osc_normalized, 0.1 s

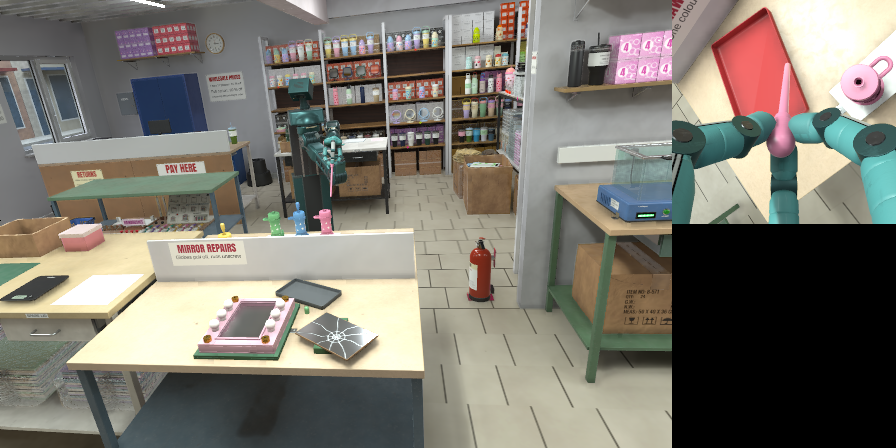R 552 49 392, 54 -21 -81, -82 5 -56, 9, tips 0 -15 151, 11 6 150, -10 6 150. Base. Camera 2578 -268 827, -93 14 -35, 18 98 -9

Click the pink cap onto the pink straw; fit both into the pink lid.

[0.000, 0.000, 0.000, 0.000, 0.000, 0.000, 0.46, 0.000, 0.000, 0.000, 0.000, 0.000, 0.000, 0.000, 0.000, 0.000, -0.108, -0.003, 0.098]
